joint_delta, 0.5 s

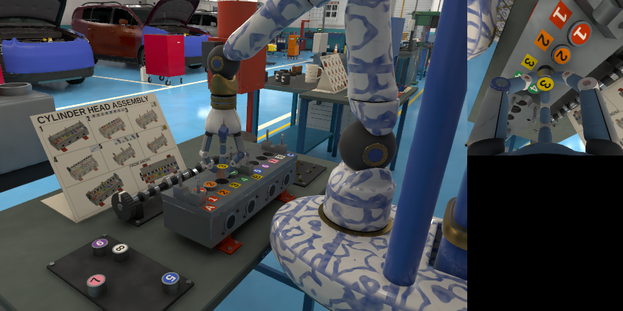R joints -32 4 -20 128 2 49 4, 376 71 169, 0 0 -100, 99 11 0, 29, tips 0 -22 146, 20 11 146, -20 11 146. Torso joints 511. Base. Camera -86 712 507, 52 -77 -37, -82 -57 2

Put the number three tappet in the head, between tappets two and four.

R500508500503502490504485t500508497i488493495m512494495 B500500500
